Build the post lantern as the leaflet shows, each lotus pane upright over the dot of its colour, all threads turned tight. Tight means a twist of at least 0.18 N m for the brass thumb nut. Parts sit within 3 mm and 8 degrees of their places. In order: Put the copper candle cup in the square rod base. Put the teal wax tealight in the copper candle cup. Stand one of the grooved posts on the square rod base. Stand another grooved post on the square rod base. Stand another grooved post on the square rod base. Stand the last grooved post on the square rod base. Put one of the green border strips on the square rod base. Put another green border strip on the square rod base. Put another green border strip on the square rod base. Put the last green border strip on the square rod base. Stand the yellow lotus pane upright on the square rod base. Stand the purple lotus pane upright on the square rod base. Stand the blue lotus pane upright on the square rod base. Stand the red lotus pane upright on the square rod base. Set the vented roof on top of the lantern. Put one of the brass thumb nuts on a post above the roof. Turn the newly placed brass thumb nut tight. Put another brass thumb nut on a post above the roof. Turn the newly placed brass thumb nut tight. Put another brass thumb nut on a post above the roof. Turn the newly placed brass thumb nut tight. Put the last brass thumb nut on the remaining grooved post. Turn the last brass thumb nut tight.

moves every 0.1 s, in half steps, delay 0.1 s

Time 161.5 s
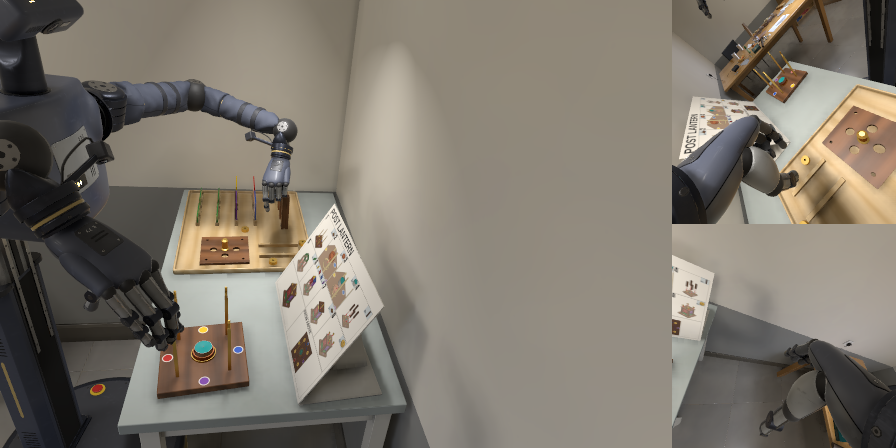C530 R447601353500600500596500473096t515488623i521606624m504606625r487607622l472604602e361587320 L468658544500600499508501600023t515479625i515426625m506457574r490460566l479461560e399597590

L521508604502478499500e493496504
L521512604500478500500e500498500
L520514602500480500500e507504496
L519518590502484499500e514508492
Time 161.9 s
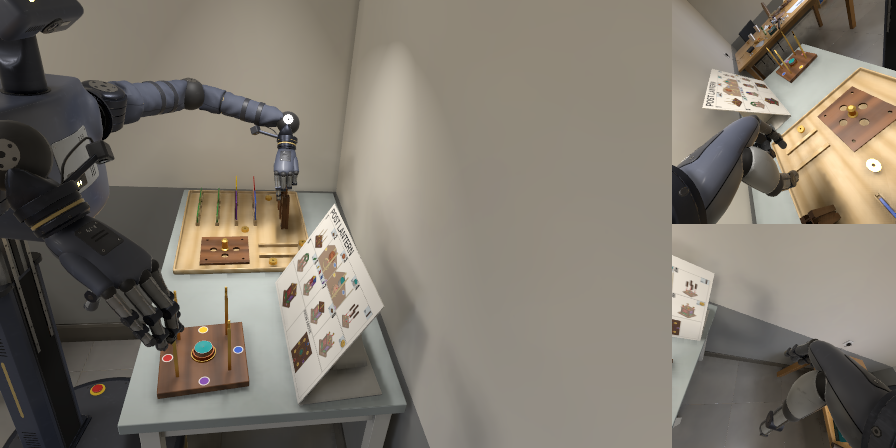C530 R447601353500600500596500473096t515488623i521606624m504606625r487607622l472604602e361586320 L472660568500600499491501600023t515479625i515426625m506457574r490460566l479461560e397597591

L515522575502488499500e522510490
L510524547502490499500
L504520524
L503512510502498499500
